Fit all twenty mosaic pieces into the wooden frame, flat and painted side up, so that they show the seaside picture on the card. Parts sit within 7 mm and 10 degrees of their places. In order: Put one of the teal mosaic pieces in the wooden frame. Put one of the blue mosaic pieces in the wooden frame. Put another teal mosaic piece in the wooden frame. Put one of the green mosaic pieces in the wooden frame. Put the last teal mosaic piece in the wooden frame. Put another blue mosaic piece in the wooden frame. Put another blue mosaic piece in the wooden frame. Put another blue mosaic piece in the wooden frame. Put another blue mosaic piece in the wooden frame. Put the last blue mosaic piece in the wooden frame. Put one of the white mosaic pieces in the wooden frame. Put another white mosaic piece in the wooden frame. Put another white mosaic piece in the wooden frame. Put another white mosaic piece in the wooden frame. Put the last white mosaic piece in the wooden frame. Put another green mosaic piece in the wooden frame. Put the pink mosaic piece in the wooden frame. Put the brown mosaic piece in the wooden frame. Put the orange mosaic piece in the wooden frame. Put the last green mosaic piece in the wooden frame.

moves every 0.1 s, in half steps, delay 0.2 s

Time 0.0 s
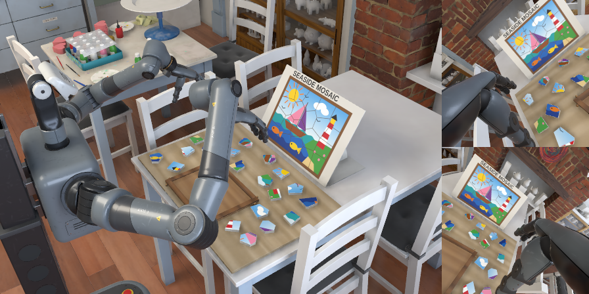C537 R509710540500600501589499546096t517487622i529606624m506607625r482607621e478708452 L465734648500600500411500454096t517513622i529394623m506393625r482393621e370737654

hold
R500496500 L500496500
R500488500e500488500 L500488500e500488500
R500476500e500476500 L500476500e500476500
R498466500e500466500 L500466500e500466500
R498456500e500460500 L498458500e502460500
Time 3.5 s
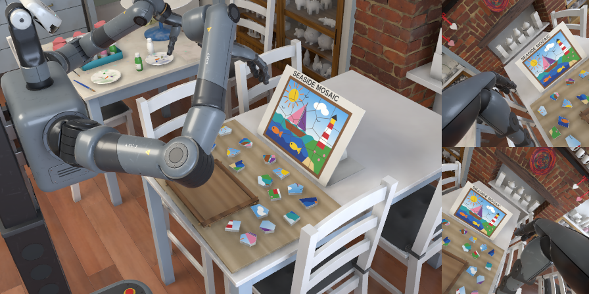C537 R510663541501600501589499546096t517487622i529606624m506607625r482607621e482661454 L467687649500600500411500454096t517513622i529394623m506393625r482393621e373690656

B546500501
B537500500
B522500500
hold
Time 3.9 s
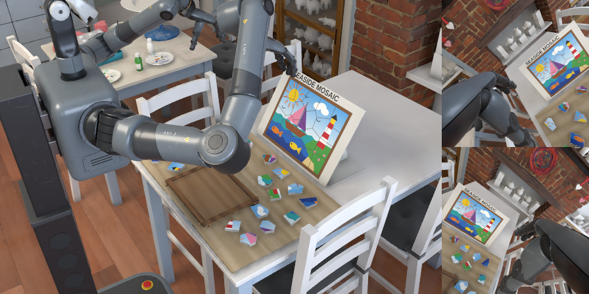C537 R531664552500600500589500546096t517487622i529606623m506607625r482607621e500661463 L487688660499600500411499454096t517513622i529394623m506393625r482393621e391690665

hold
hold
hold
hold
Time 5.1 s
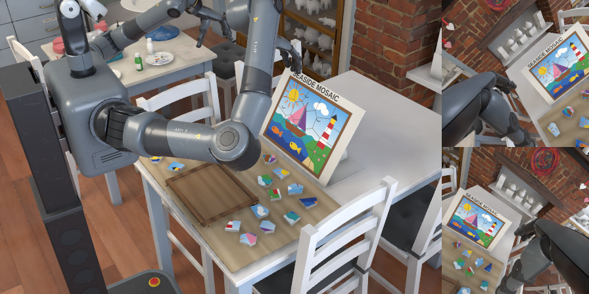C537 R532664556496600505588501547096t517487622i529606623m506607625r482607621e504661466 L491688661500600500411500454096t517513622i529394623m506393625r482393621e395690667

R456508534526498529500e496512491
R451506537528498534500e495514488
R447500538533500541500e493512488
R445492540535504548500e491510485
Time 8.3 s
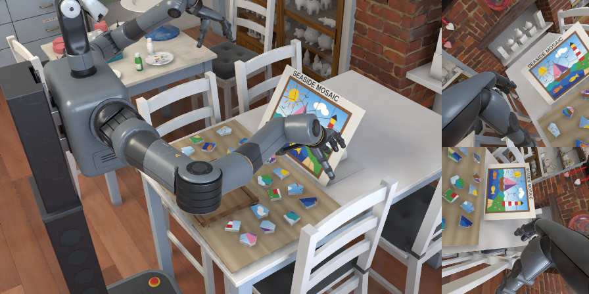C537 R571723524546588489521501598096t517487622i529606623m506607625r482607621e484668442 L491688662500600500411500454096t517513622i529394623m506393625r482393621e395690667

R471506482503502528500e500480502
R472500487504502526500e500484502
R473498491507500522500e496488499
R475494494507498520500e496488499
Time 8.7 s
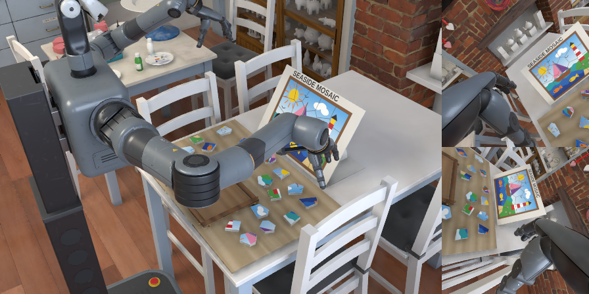C537 R564726519524597490522504598096t517487622i529606623m506607625r482607621e484664442 L491688661500600500411500454096t517513622i529394623m506393625r482393621e395690667

R476494496506498518500e496488499
R480494499506498516500e496490499
R484494500507500514500
R485494500506500510500
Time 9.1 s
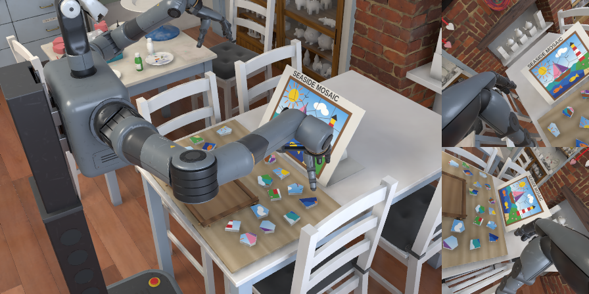C537 R558725517509599495520503598096t517487622i529606623m506607625r482607621e483661441 L491688662500600500411500454096t517513622i529394623m506393625r482393621e395690667

R489494501504498507500
R492496500
R496498501501500502500
hold
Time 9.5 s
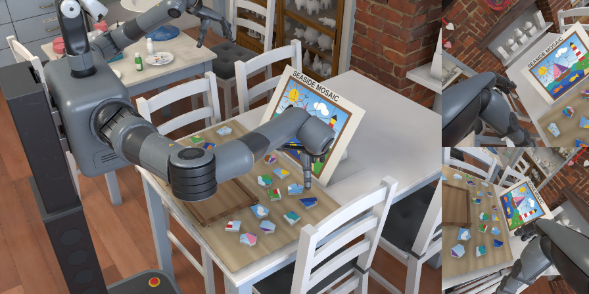C537 R555724518502600499520500598096t517487622i529606623m506607625r482607621e483660441 L491688662500600500411500454096t517513622i529394623m506393625r482393621e395690667

hold
hold
Lm500503500
Lm500519498r501513502
Lm500547484r504545493
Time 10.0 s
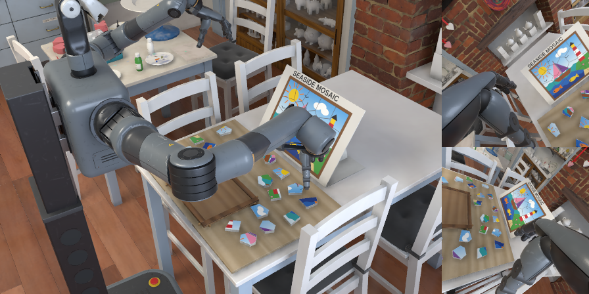C537 R554723518500600500519500598096t517487622i529606623m506607625r482607621e482660441 L491688662500600500411500454096t517513622i529394623m506393625r482393621e396690667

Li500501500m500557461r505561469
Lm500542455r503550451
Lm500517466r501524454
hold
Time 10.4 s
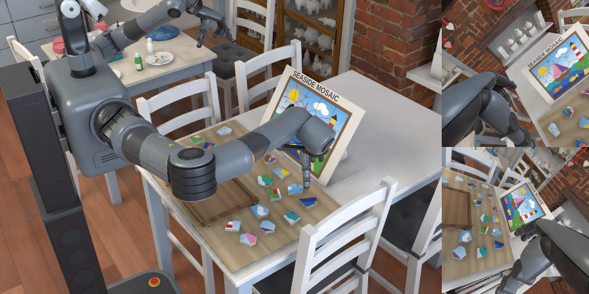C537 R554723518500600500519500598096t517487622i529606623m506607625r482607621e483660441 L491688662500600500411500454075t517513622i529395624m506448599r487448604e395690667

hold
L505516497500504500500t500499500i500503501r500500497
L510538494500510500500t500494502i499512502
L519574488500518500500t500488502i498516502
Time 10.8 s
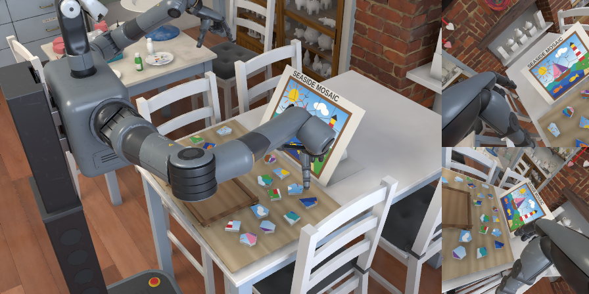C537 R554723518500600500519500598096t517487622i529606623m506607625r482607621e483660441 L491688661500600500411500454071t517513622i529395624m506456575r487460568e395690667

L529604485500524498500t500486501i499513500
L531618483500528498500t500489500i499508500
L532620481500530500500t500492499i500503499
L532620481500528498500t500497500i500505500r500500499
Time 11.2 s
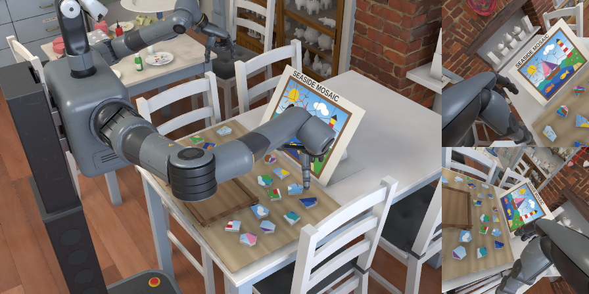C537 R554723518500600500519500598096t517487622i529606623m506607625r482607621e483660441 L495703659500600500406500465052t517502624i527410625m506456575r487460567e393697666

L534620480500528498500t500488500i499513499m500500497r500500497
L534620482499528498500t500498500i500500501m500501500r500499500
L534618482499528498500i500496500r500500501
L532620481500530498500
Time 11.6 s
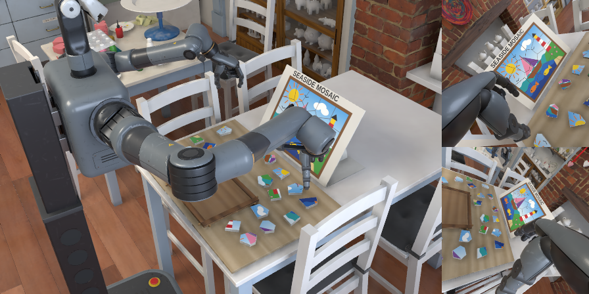C537 R554723518500600500519500598096t517487622i529606623m506607625r482607621e483660441 L503732655500600500401500489036t517491624i527421625m506456574r487460565e392706661

L532620481500530498500
L534620482500528498500m500499500
L533616484500528498500t500501500
L528598487500524498500
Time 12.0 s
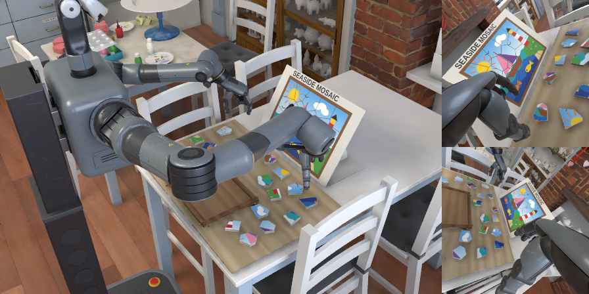C537 R554723518500600500519500598096t517487622i529606623m506607625r482607621e482660441 L510758651500600500401500511041t517493623i527414625m506457575r487460567e396714656

L521576489500518498500
L515550491500512498500
L507530496500506498500
L504512499
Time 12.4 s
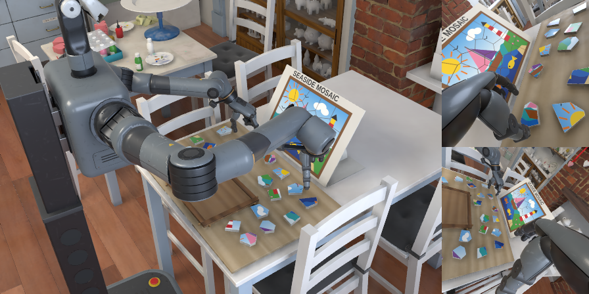C537 R554723518500600500519500598096t517487622i529606623m506607625r482607621e482659441 L516777648501600500404501526042t517494623i527414625m506456575r487460567e404718651

L500504500500502500500
hold
hold
L500502500
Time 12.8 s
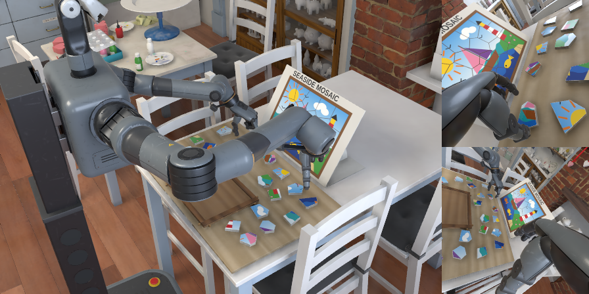C537 R554723518500600500519500598096t517487622i529606623m506607625r482607621e482660441 L517781648501600500405501530042t517494623i527414625m506456575r487460567e406719650

L500506502500502500500
L498510501500504500500
L498512501500504500500
L500518500
L500520500
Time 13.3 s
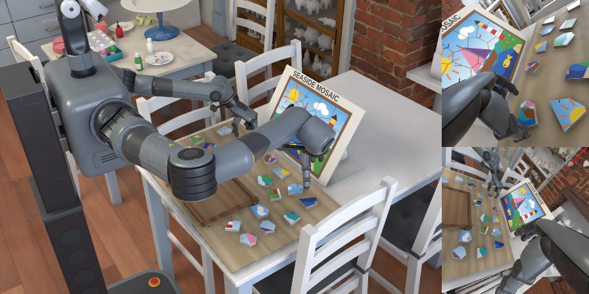C537 R554723518500600500519500598096t517487622i529606623m506607625r482607621e483660441 L516782648501600500405501531042t517494623i527414625m506456575r487460567e406719650

L500518500
L500516500
L500514500
L500512500
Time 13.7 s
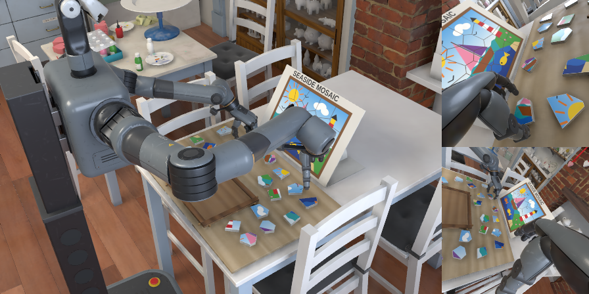C537 R554723518500600500519500598096t517487622i529606623m506607625r482607621e483660441 L516786648501600500405501532042t517494623i527414625m506456575r487460567e407719649

L498508500
hold
hold
hold
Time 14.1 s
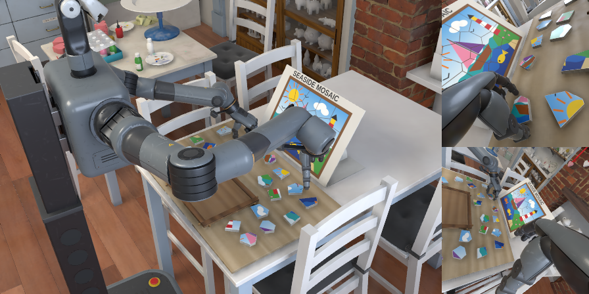C537 R554723518500600500519500598096t517487622i529606623m506607625r482607621e483660441 L516789648501600500405501532042t517494623i527414625m506456575r487460567e408720648

L500502500
L500504500
L500504500
hold
Lt500499500
hold
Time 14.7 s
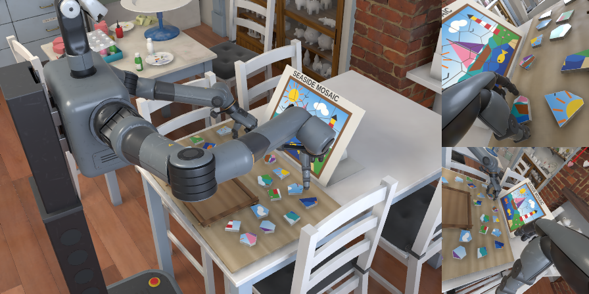C537 R554723518500600500519500598096t517487622i529606623m506607625r482607621e483660441 L516789648501600500405501532043t517494623i527414625m506456575r487460567e408720648

hold
L500500500500496500500
L502498500498492500500
hold
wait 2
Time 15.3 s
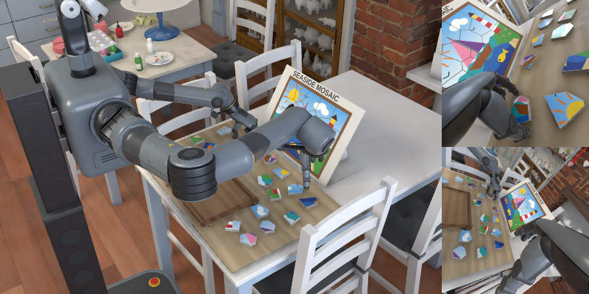C537 R554723518500600500519500598096t517487622i529606623m506607625r482607621e483660441 L517789648501600499404501529042t517494623i527414625m506456575r487460567e408721648

Lt500496500i500505500
hold
Lt500496500i500505500
Lt500497500i500505500
Lt500497500i500505500
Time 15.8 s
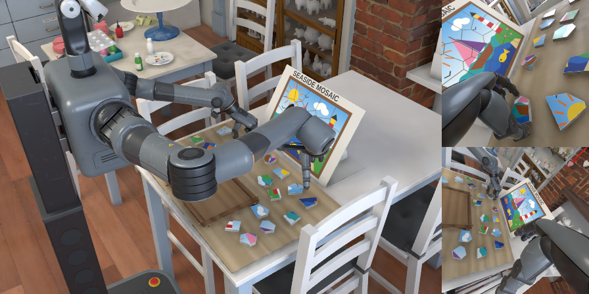C537 R554723518500600500519500598096t517487622i529606623m506607625r482607621e483660441 L517789648501600499404501529038t517491623i527417625m506456575r487460567e407721648

Lt500497500i500505500
Lt500497500i500505500
Lt500499500i500501500
Lt500496500i500505499m500500498r500500498
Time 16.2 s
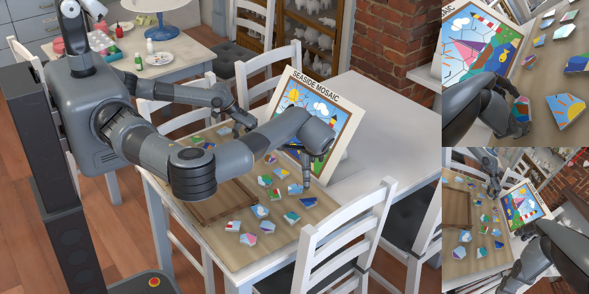C537 R554723518500600500519500598096t517487622i529606623m506607625r482607621e483660441 L517789648501600499404501529032t517488623i526423625m506456575r487460567e407721648

Lt500495500m500500497r500500497
L498496500t500493500i499506499
L498488500m500500497r500500497
L495480495500496500500m500500497r500500497
L489474487500490500500m500500497r500500497
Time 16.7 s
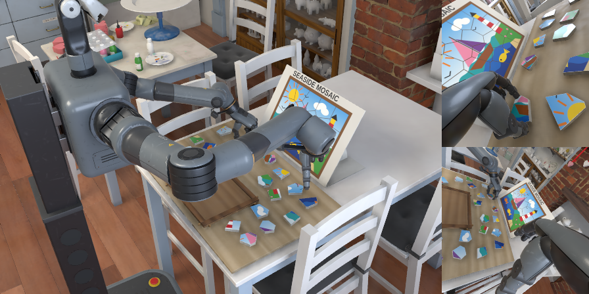C537 R554723518500600500519500598096t517487622i529606623m506607625r482607621e483660441 L517788648501600499404501529031t516488624i526424625m506456572r487460565e407721648

L475470469500478500500t502494500m500500497r500500497
L455470449500464500500
L442478429500452500500m500500497r500499498
L432488417500442500500
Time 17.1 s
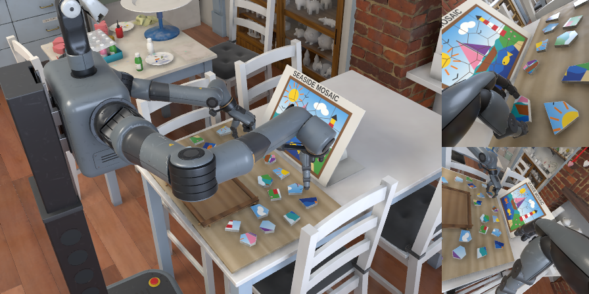C537 R554723518500600500519500598096t517487622i529606623m506607625r482607621e483660441 L514783644501600499402501520031t516487624i526424625m506456569r487460561e402722648

L428496411500436500500
L426498409500434500500
L424500409500434500500
L424500410500436500500e460538397
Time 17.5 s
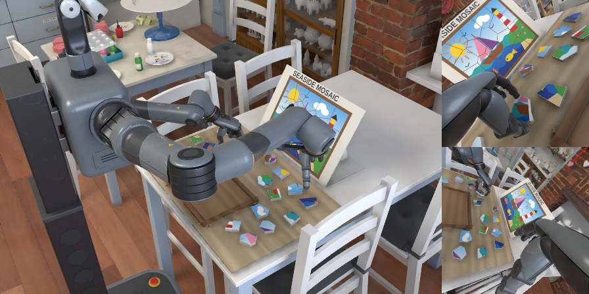C537 R554723518500600500519500598096t517487622i529606623m506607625r482607621e483660441 L500780628501600500402501480031t517487624i526424625m506456566r487459559e386734635

L424500409501436502500e468528399
L424498409501434502500e475520395
L431502412500438500500e482510407
L438510420500446502500e493504438
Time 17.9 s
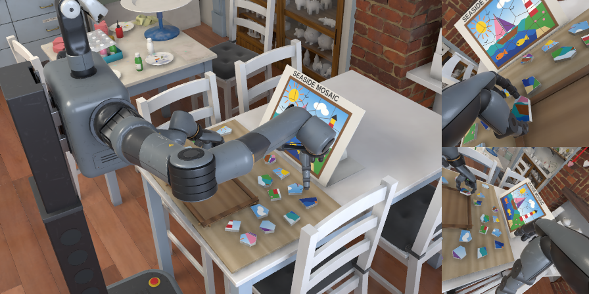C537 R554723518500600500519500598096t517487622i529606623m506607625r482607621e483660441 L483780608502600500423501436031t517487624i526424625m506456566r487459559e376743613

R500500500 L450514438500458502500e500502459
L467514461500472502500e500502467
L483510477500484502500
L494504490
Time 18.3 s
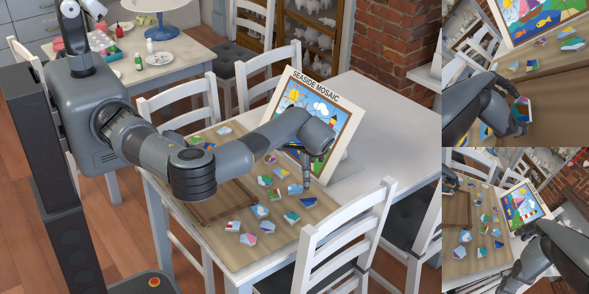C537 R554723518500600500519500598096t517487622i529606623m506607625r482607621e483660441 L470781592502600501455502411031t517487624i526424625m506456566r487459559e373744598

hold
hold
L496502499499500504500
L494506499499500506500
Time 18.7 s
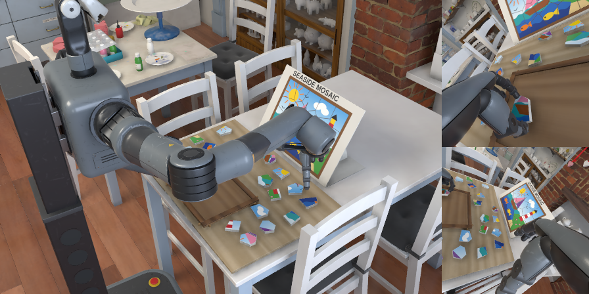C537 R554723518500600500519500598096t517487622i529606623m506607625r482607621e482660441 L468783589501600501462502408031t517487624i526424625m506456566r487459559e373744595

L496510499
L498512500500500502500
L500514500
L500514500
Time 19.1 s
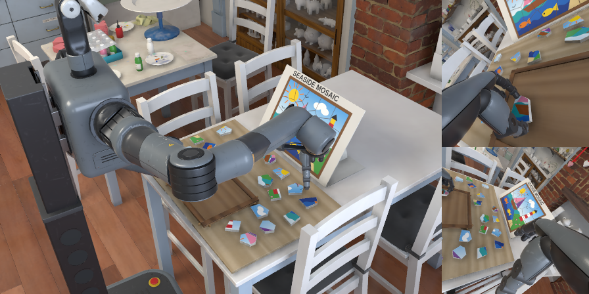C537 R554723518500600500519500598096t517487622i529606623m506607625r482607621e482660441 L467784589499600501462500408031t517487624i526424625m506456566r487459559e373744595

L500514500
L500512502
L500506502t500494499r500499500
hold
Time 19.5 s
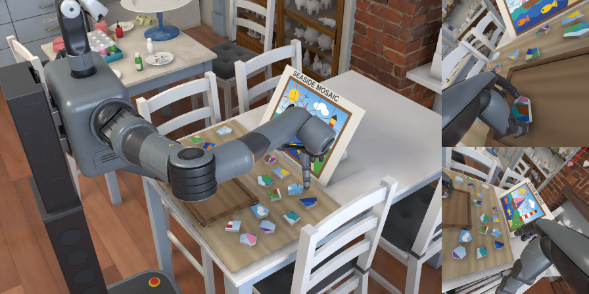C537 R554723518500600500519500598096t517487622i529606623m506607625r482607621e482660441 L467787589498600501462500408031t517487624i526424625m506456566r487459559e373744595

hold
Lt501495500i500504500
Lt500498500i500501500
Lt500501500i500499500
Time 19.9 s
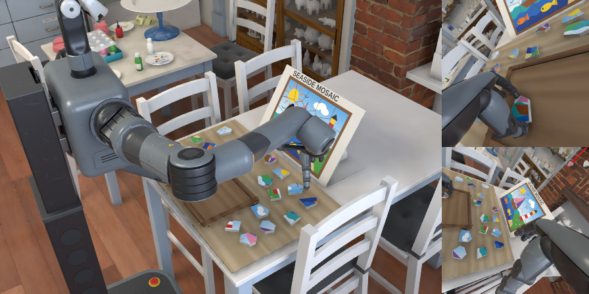C537 R554723518500600500519500598096t517487622i529606623m506607625r482607621e482660441 L467788589498600501462500408031t516487623i526424625m506456566r487458559e373744595

Lt500502500i500499500
Lt500502500i500499500
Li500499500
hold
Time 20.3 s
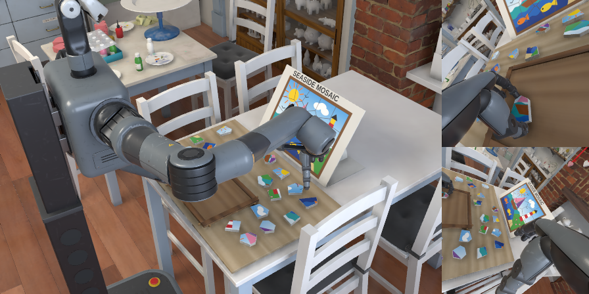C537 R554723518500600500519500598096t517487622i529606623m506607625r482607621e482660441 L467788589498600501462500408033t516489623i526422625m506456566r487458559e373744595

Lt500499500i500498500m500500501r500501501
Lm500501505r500501504
Lm500500506r500501505
L500496500m500500506r500501505
L500488500
L502480500
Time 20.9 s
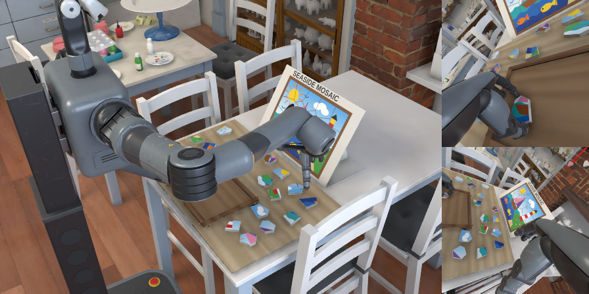C537 R554723518500600500519500598096t517487622i529606623m506607625r482607621e482660441 L467788589498600501462500408034t516489623i527420625m506456571r487459563e373744595

L512476501500502500500m500500501r500500501
L526472503500504500500m500500501r500500501
L554470507500506500500m500500501r500500501
L580472512500510500500m500500501r500500501e575506507
